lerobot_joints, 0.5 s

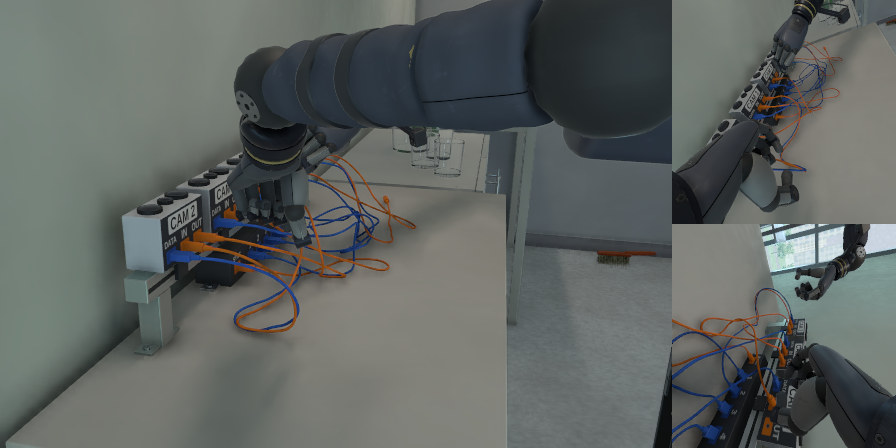R joints 57 40 -74 117 39 -40 -22, 527 -8 147, 68 11 -72, -4 99 12, 11, tips 18 28 106, 18 66 108, 7 43 74, -9 40 66, -21 39 59. L joints 65 80 -76 114 106 -50 -25, 433 274 142, -13 -12 -98, -61 79 -2, 16, tips 18 -25 106, 17 -69 107, 7 -44 74, -10 -40 66, -21 -39 60. Torso joints 725. Base. Camera 185 953 397, 26 -91 -31, -96 -28 1
{"right_j1.pos": 56.7, "right_j2.pos": 39.9, "right_j3.pos": -73.7, "right_j4.pos": 116.6, "right_j5.pos": 39.0, "right_j6.pos": -40.3, "right_j7.pos": -21.8, "right_grip.pos": 12, "right_thumb_x.pos": 17.7, "right_thumb_y.pos": 28.2, "right_thumb_z.pos": 106.2, "right_index_x.pos": 17.5, "right_index_y.pos": 66.0, "right_index_z.pos": 107.9, "right_middle_x.pos": 6.6, "right_middle_y.pos": 43.1, "right_middle_z.pos": 74.4, "right_ring_x.pos": -9.5, "right_ring_y.pos": 40.2, "right_ring_z.pos": 66.3, "right_little_x.pos": -21.0, "right_little_y.pos": 39.4, "right_little_z.pos": 59.4, "left_j1.pos": 64.6, "left_j2.pos": 79.6, "left_j3.pos": -75.9, "left_j4.pos": 114.2, "left_j5.pos": 106.2, "left_j6.pos": -49.8, "left_j7.pos": -25.2, "left_grip.pos": 17, "left_thumb_x.pos": 17.6, "left_thumb_y.pos": -25.1, "left_thumb_z.pos": 105.8, "left_index_x.pos": 17.3, "left_index_y.pos": -68.6, "left_index_z.pos": 107.4, "left_middle_x.pos": 6.5, "left_middle_y.pos": -43.6, "left_middle_z.pos": 73.9, "left_ring_x.pos": -9.7, "left_ring_y.pos": -40.2, "left_ring_z.pos": 65.7, "left_little_x.pos": -21.1, "left_little_y.pos": -39.1, "left_little_z.pos": 59.7, "t1.pos": 725.3, "forward.pos": 0.0, "left.pos": 0.0, "turn_left.pos": 0.0}

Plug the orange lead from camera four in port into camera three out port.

{"right_j1.pos": 56.3, "right_j2.pos": 42.0, "right_j3.pos": -71.6, "right_j4.pos": 120.9, "right_j5.pos": 39.1, "right_j6.pos": -45.5, "right_j7.pos": -16.8, "right_grip.pos": 8, "right_thumb_x.pos": 17.7, "right_thumb_y.pos": 31.1, "right_thumb_z.pos": 105.2, "right_index_x.pos": 17.5, "right_index_y.pos": 63.1, "right_index_z.pos": 106.9, "right_middle_x.pos": 6.5, "right_middle_y.pos": 43.4, "right_middle_z.pos": 73.6, "right_ring_x.pos": -9.5, "right_ring_y.pos": 40.2, "right_ring_z.pos": 65.3, "right_little_x.pos": -21.5, "right_little_y.pos": 39.3, "right_little_z.pos": 58.9, "left_j1.pos": 66.0, "left_j2.pos": 77.8, "left_j3.pos": -75.4, "left_j4.pos": 117.4, "left_j5.pos": 101.5, "left_j6.pos": -51.7, "left_j7.pos": -23.3, "left_grip.pos": 13, "left_thumb_x.pos": 16.6, "left_thumb_y.pos": -27.1, "left_thumb_z.pos": 105.8, "left_index_x.pos": 17.3, "left_index_y.pos": -66.6, "left_index_z.pos": 107.4, "left_middle_x.pos": 6.6, "left_middle_y.pos": -43.5, "left_middle_z.pos": 73.7, "left_ring_x.pos": -9.8, "left_ring_y.pos": -40.8, "left_ring_z.pos": 64.9, "left_little_x.pos": -21.1, "left_little_y.pos": -39.1, "left_little_z.pos": 58.7, "t1.pos": 725.3, "forward.pos": 0.0, "left.pos": 0.0, "turn_left.pos": 0.0}
